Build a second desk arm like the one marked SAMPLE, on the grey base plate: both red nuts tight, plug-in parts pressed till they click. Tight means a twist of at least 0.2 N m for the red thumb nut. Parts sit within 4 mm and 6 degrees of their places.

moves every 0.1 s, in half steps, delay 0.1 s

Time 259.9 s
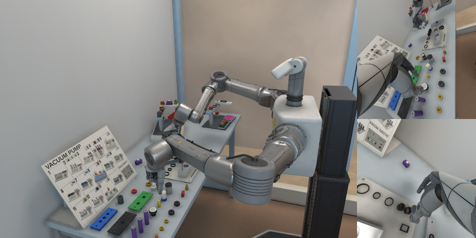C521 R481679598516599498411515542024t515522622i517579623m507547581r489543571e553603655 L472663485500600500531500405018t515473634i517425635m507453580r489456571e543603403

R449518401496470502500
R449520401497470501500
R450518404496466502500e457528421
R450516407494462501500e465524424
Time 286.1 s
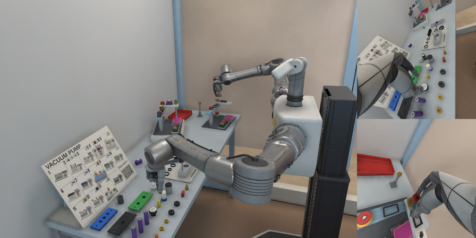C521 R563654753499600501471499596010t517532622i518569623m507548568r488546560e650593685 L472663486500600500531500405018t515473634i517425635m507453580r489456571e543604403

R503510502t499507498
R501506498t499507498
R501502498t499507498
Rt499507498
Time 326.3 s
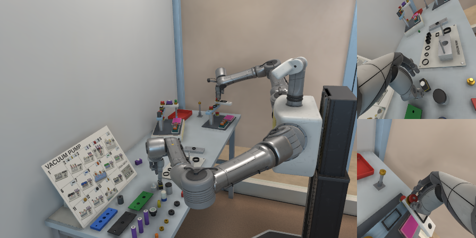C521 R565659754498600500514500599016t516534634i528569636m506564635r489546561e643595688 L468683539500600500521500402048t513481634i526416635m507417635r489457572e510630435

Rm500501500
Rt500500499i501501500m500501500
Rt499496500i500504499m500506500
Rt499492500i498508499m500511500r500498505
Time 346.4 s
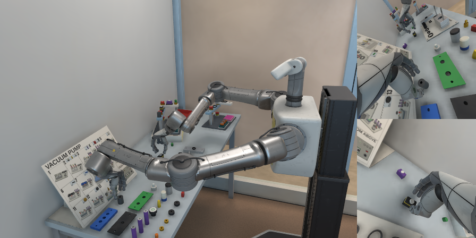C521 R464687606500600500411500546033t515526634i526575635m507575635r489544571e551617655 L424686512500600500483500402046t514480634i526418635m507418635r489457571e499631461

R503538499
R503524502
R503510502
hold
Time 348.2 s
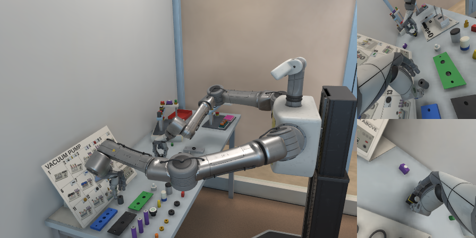C521 R464695606500600500411500546016t516533634i525565635m507564635r489544571e551623655 L424686512501600500483500402046t514480634i526418635m507418635r489457571e499631461

R503486502t504535484i497482493m499482491r500500497
R507472507t504534485m498481491r500500497e502480504
R523464530t504534485r500500497e520472524 Le498500513
R539460556498500499500t504534485r500501497e540470547
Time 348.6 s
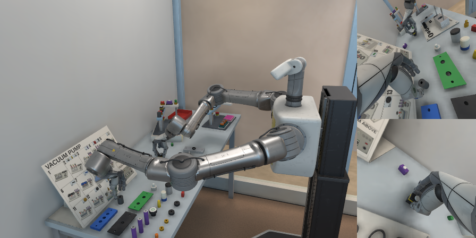C521 R464693606500600500411500546014t516535633i526565635m508564635r489544567e551621655 L424686512501600500483500402046t514480634i526418635m507418635r489457571e499631461

R553462578t504534485r500501497e559474563
R562464589498502499500t504535485r500501497e571474569
R565468592t504535484r500501497e576472565
R564466593497500498500t504535484
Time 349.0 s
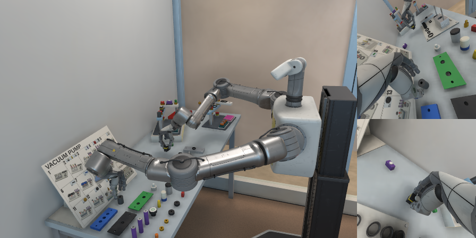C521 R474685620500600499412500547014t516535634i525565635m507564635r489545563e563614668 L424686512501600500483500402046t514480634i526418635m507418635r489457571e499631461

R564468591498500496500t503534484r500501498
R564468593t503534484
R565468592499502497500t503534484e587472543
R564468593497502498500t503534485e587470536
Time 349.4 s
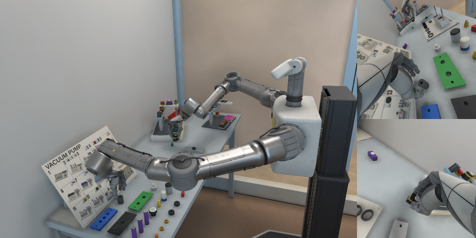C521 R487678639501600498412502547014t516535633i525565635m507564635r489546560e582609680 L424685512501600500483500402046t514480634i526418635m507418635r489457571e499631461

R563468592t503534485e589470530
R564468591t503534485
R564466591498500499500t503534485
R564466591t503534485
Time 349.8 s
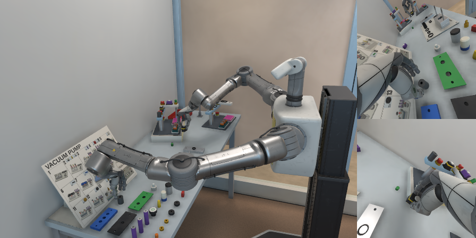C521 R499673656502600497412503548014t516535633i525565635m507564635r489546560e602602687 L424686512501600500483500402046t514480634i526418635m507418635r489457571e499631461

R564468591498502496500t503534485
R564468591t502534485m499481490
R561466591t502534485
R563466592498500499500t502534485i498483493
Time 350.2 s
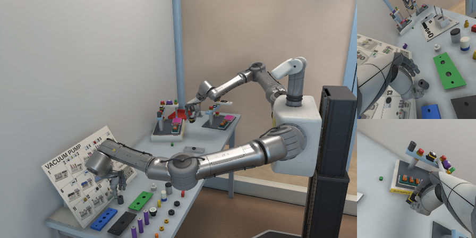C521 R514666678503600495413505548014t516535633i525565635m507564635r489546560e621598689 L424685512501600500483500402046t514480634i526418635m507418635r489457571e499631461

R564468591t502534485
R564468591498502499500t502534485
R562466589t502534485i497484494
R562466589499502497500t502534485
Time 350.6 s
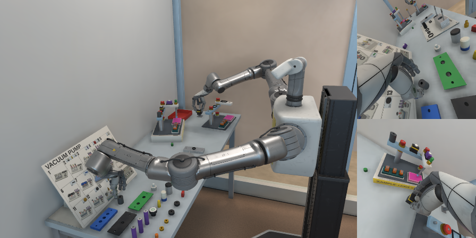C521 R527659697504600494413506549014t516534634i526565635m509564635r489546560e637595688 L424685512500600500483500402046t514480634i526418635m507418635r489457571e499631461

R564468591499502497500t502534485
R564472591t502534485
R565480592498500499500t503534485
R564492591t503534485
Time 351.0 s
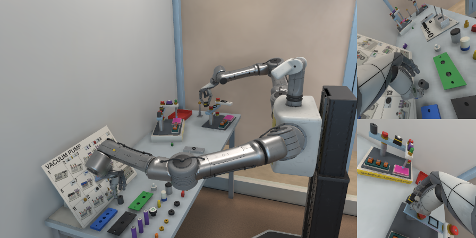C521 R540653716504600493413508549014t516534634i526565635m509564635r489546560e647593686 L424685512500600500483500402046t514480634i526418635m507418635r489457571e499631461

R562508587499502497500t503534485
R556520578499502497500t503534485
R544528560t503534485
R530532541t503534485
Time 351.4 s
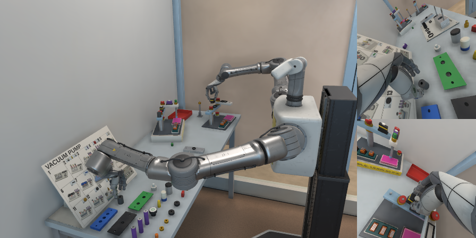C521 R553655735506599491414509550014t516534634i526565635m509564635r489546560e650592685 L424685512500600500483500402046t514480634i526418635m507418635r489457571e499631461

R516526519t503534485
R507518505t503534485
R502508497t503534485
R501502496t503534485m496480489
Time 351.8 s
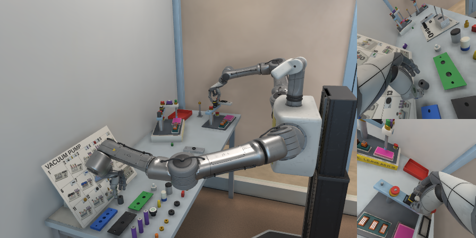C521 R557661741506599491414510550014t516534634i526565635m509564635r489546560e650593686 L424685513500600500483500402046t514480634i526418635m507418635r489457571e499631461

Rt503534485
Rt503534485
R501498498t503535485i497486495
Rt503535485m494479489
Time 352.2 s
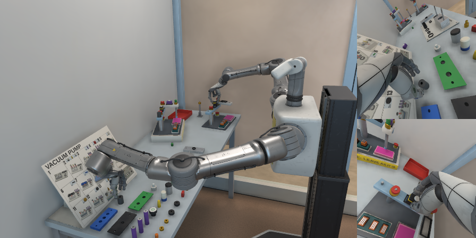C521 R557662740506599491414510550014t516534634i526564635m511564635r489546560e650593686 L424685513500600500483500402046t514480634i526418635m507418635r489457571e499631461

Rt503535485
Rt504535485i498485494
Rt504535484m497480489
Rt504535484
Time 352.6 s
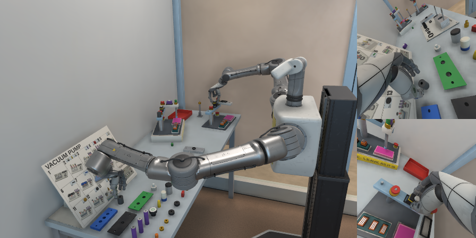C521 R557662741506599491414510550014t516534634i525565635m507564635r489546560e649593686 L424685513500600500483500402046t514480634i526418635m507418635r489457571e499631461

R501496496t504535485i497486494
R500496493t504535484m494479488
Rt504535484i497487495
Rt504535484
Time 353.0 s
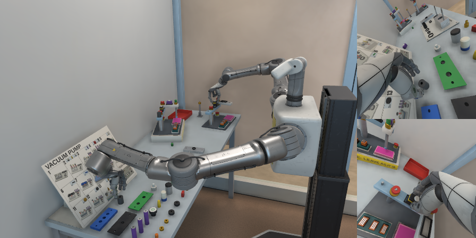C521 R557662740506599491414510550014t516534634i526564635m510564635r489546560e650593686 L424685513500600500483500402046t514480634i526418635m507418635r489457571e499631461

R501496498t504535484i497485494m499481490
Rt504535484
R498498499t504535484m502483491 L502504497t500498500i500503500m500503500
R496500499t504535485i498484494m505485493 L502512497502500501500t500494500i499503500
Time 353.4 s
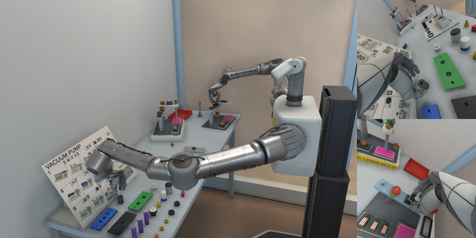C521 R557662740506599491414510550013t516534634i525565635m500562634r489546560e650593686 L424685513500600500483500402046t514480634i526418635m507418635r489457571e499631461

R494502498t503535485m504484492 L502524497t500500501i500501500m500501500
R497504498t503535485m501481490 L502534497t500499500i500501500m500501500
R500504500t503534485 L502536497
R502500501t503534485 L502526497502498501500
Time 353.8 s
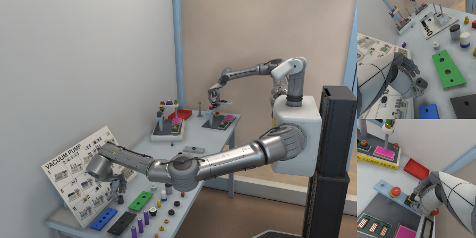C521 R555663740506599491414510550014t516534634i525565635m506564635r489546560e648594686 L424690512500600500483500402042t514478634i526420635m507420635r489457571e499634462

R501498503t503535484i498486494m498480489 L501514498
R501496503t503535485
R502498501503500502500t503535484 L504500498
R505500496514500507500t503535485m502481490
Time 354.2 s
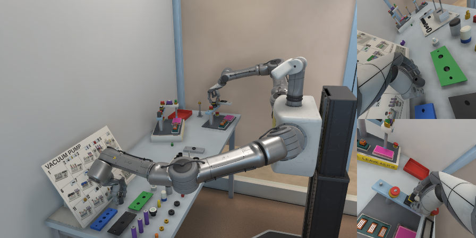C521 R555663741506599491414510550014t516534634i526564635m504564635r489546560e648594686 L424694512500600501483501401040t514477634i526421635m507421635r489457571e499636462

R507500490518500510500t502535484
R505500489t502535485
R503500492502500504500t502535485i497487495m495479489
Rt502535484m494478488
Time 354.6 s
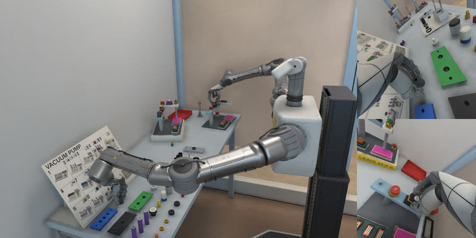C521 R556663741501600499413501550014t516534634i526563634m511564635r489546560e652593685 L424694512500600501483501401040t514477634i526421635m507421635r489457571e499636462

Rt503535484
Rt503535485i497488496
Rt503535484
Rt503535484
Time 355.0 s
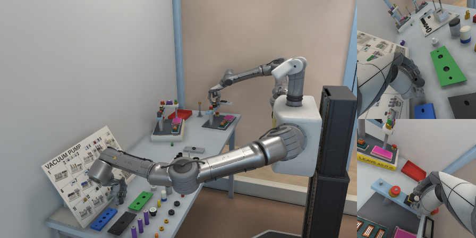C521 R556663741500600500414500550014t516534634i526563635m510564635r489546560e653593685 L424694512500600501483501401040t514477634i526421635m507421635r489457571e499636462

Rt503535485
Rt503535485 L501500496
Rt503535485
Rt503535485
Rt503535485
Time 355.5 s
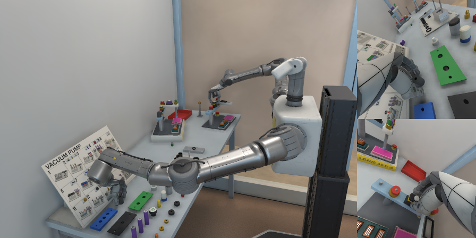C521 R556663741500600500414500550014t516534634i526563635m510564635r489546560e653593685 L424694512500600501484501401040t514477634i526421635m507421635r489457571e499636462

Rt503535485
Rt504535484
R501496498t504535484
R501490498498500499500t504535484
R499486497493500495500t504535484
R498488499489500492500t504535484m496477487
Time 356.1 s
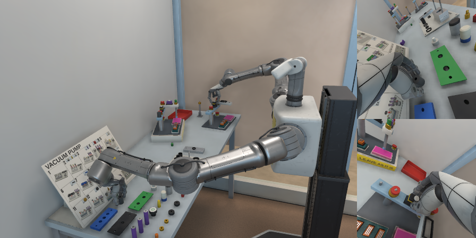C521 R556663741501600498414502550014t516534634i526563635m510564635r489546560e652593685 L424694512500600501483501401040t514477634i526421635m507421635r489457571e499636462

R498492499489500492500t504535484i498488495 L502498497
R499494497492500494500t504535485m497478488
Rt504535485i498487495m500480489
Rt504535485
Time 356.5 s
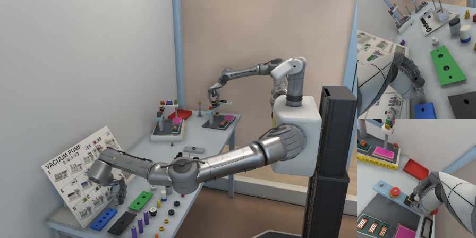C521 R555662740506599491414509550014t516534634i526564635m506564635r489546560e649594686 L424694512500600501483501401040t514477634i526421635m507421635r489457571e499636462

Rt504535484
Rt504535484m505484491
Rt503536484i497485494m505485492
Rt503535484m503483491
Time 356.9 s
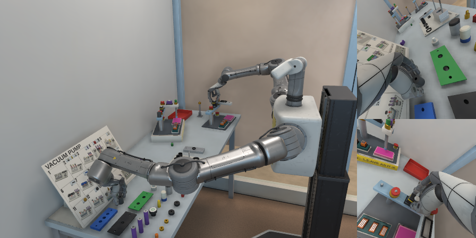C521 R555661740506599491414509550014t516534634i526565635m505563634r489546560e649594686 L424694512500600501483501401040t514477634i526421635m507421635r489457571e499636462

Rt503534485m499480490
R501498498496488499500t503534485
R499500497490476500500t503534485m502481490
R498502499491478503500t502535485i498484494m505484492
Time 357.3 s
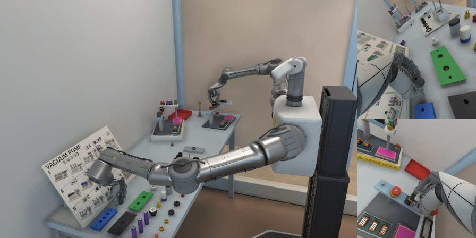C521 R556662740506599490412510547013t516534634i525565635m500562634r489546560e648594686 L424694512500600501483501401040t514477634i526421635m507421635r489457571e499636462

R499504497t502535485
R500502500t502535485m505483491
R502498501t501534485
R499496504t501534485m502481489
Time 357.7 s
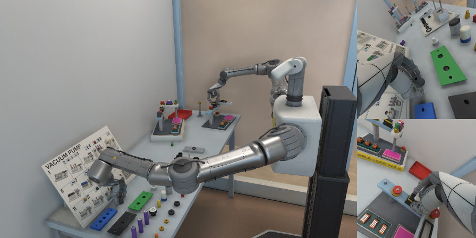C521 R555663740506599487408511538014t516534634i526565635m505563635r489546560e645595687 L424694512500600501483501401040t514477634i526421635m507421635r489457571e499636462

R499498504t501534485
R502500501509500504500t501534485i497486494m498480489
R505500493518500510500t501535485i498488495
R504500491515500510500t501535485m495480489
